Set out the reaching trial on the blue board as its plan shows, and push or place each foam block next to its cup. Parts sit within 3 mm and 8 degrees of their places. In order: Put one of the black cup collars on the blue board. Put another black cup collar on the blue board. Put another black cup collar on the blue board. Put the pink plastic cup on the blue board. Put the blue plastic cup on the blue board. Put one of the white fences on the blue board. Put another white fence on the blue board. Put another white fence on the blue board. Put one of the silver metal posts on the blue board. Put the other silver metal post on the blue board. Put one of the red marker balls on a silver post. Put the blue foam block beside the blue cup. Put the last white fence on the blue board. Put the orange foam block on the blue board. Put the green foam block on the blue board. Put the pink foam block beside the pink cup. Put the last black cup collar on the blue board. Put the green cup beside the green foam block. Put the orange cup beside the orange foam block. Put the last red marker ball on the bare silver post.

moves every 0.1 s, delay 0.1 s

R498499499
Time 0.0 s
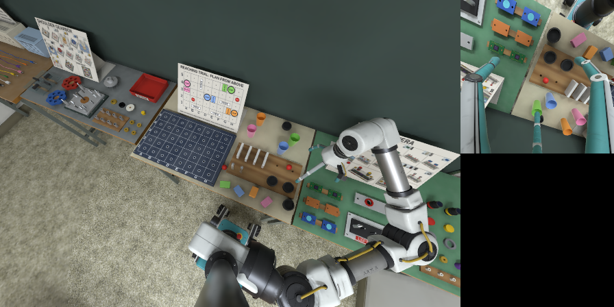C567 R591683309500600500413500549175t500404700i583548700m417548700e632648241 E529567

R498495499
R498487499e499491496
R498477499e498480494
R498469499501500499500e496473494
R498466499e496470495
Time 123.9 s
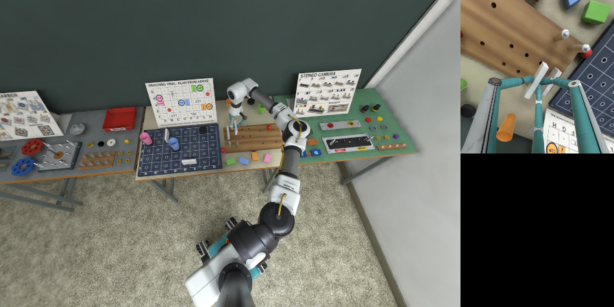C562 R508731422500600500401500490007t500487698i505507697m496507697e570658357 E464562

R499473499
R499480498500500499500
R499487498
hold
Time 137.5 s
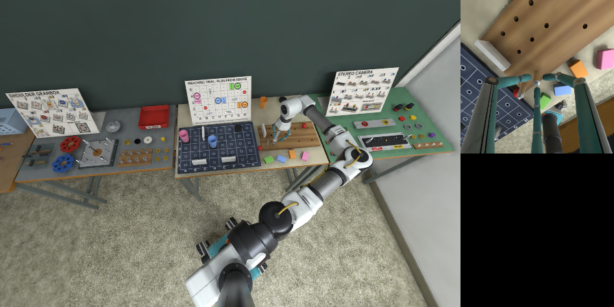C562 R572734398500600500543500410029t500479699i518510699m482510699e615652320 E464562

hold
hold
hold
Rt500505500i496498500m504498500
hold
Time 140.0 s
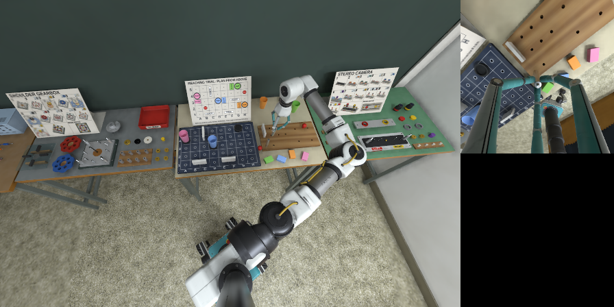C562 R563707402499600500543500410011t500489699i511506699m490506699e611652326 E464562

R435489528i485491494e455498545
R434505528m514493494e453500542
R440522526t500511496e458504534
R449536522e465508526
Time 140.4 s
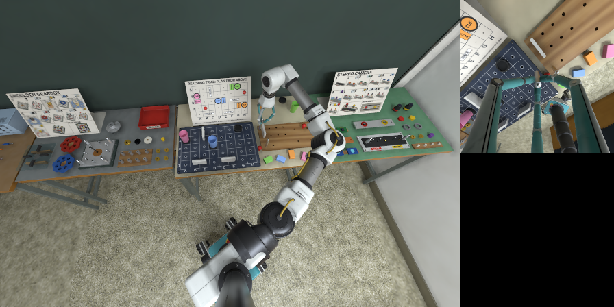C562 R543705412500600499543499410011t500489699i511506699m490506699e597652341 E464562

R463545516e474512518
R476549509e485512510
R486547504
R493540501
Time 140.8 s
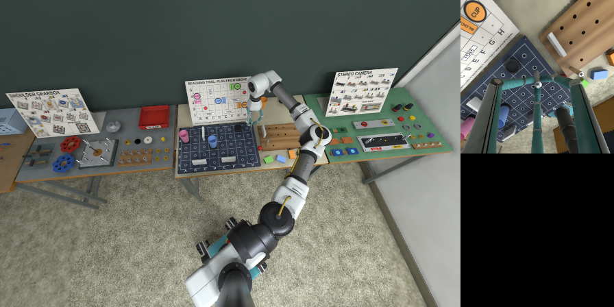C562 R531719417500600499543499410011t500489699i511506699m490506699e587655348 E464562

R496530500
R499521499
R499513498
hold
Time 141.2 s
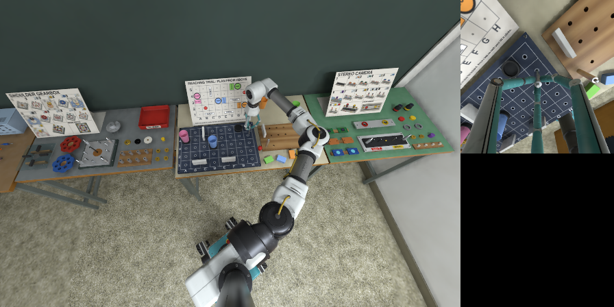C562 R530729418500600500543500410011t500489698i511506699m490506699e586657348 E464562

hold
Rt500509497i484491493
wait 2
R500499498
R500500498
R500502498
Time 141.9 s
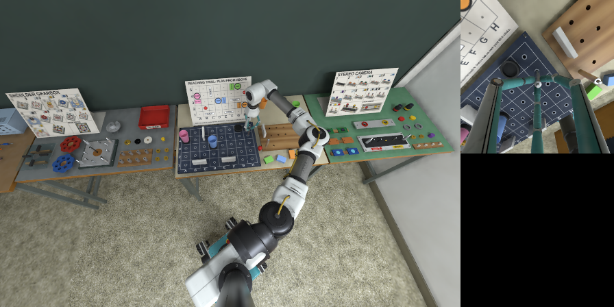C562 R530730418500600500543500410011t500489698i511506699m490506699e587658348 E464562

R500502498
R500503498
R500504498
R499504499
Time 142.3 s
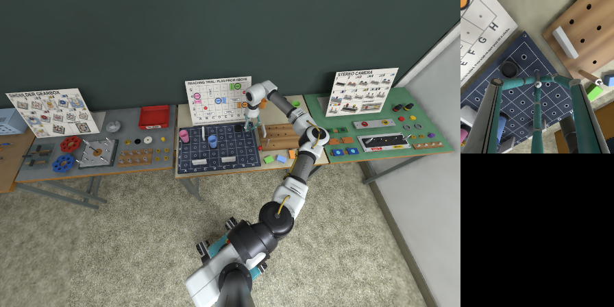C562 R530731417500600500543500410011t500489698i511506699m490506699e587658348 E464562

R499505499
R498505499i483491492
R498504499
R498503499i484492493
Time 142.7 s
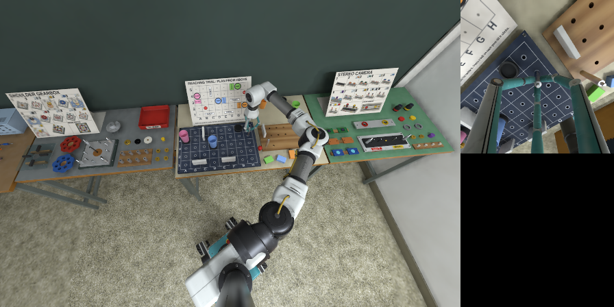C562 R530734418500600500543500410011t500489698i511506699m490506699e586658348 E464562

R499503499
hold
hold
hold
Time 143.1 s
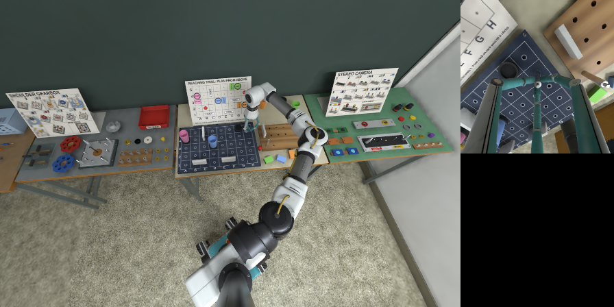C562 R529735418500600500543500410011t500489698i511507699m490506699e586659348 E464562

R500500499t500505499i492496497m507497498
R500498499t500501500i500500501m500500501
Rt500499500i501500500m499500500
Rt500498500i501501500m499501500
Rt500498499i501501499m499501499
R500497498t500497500i502501500m498501500
R500495498t500494500i505503500m495503500
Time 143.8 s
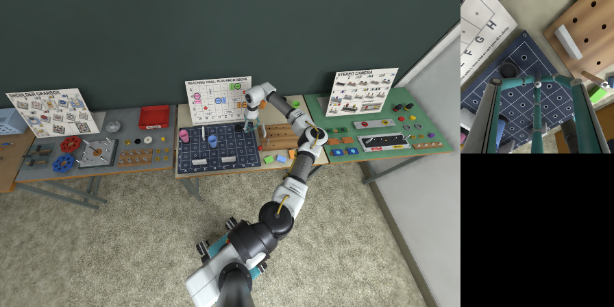C562 R530735418500600500543500410015t500487699i513508699m488507699e586659348 E464562

R500490498t500494501m495503500
R500480498t500495501
R502468496500499500500m498501501
R511457491500497500500i501500500
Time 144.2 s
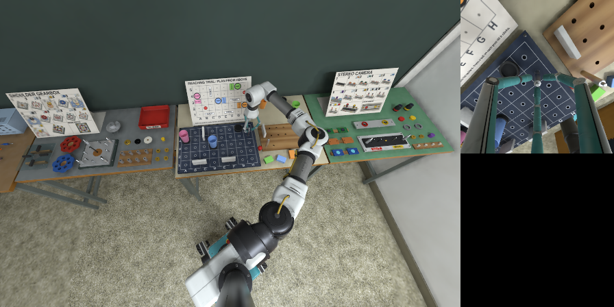C562 R530732418500600500543500410028t500480699i518511699m483510699e586658348 E464562

R521453483500495500500
R536459473500493500500
R547471465500493500500
R553485461500493500500
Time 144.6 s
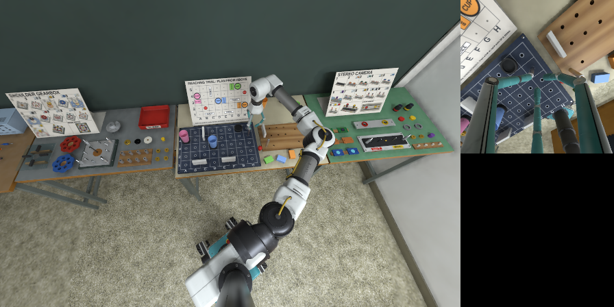C562 R535719414500600500547500412029t500479700i518511699m482511700e592655345 E464562

R554496461500493500500
R548507465499493500500
R540515470499494500500
R527521479
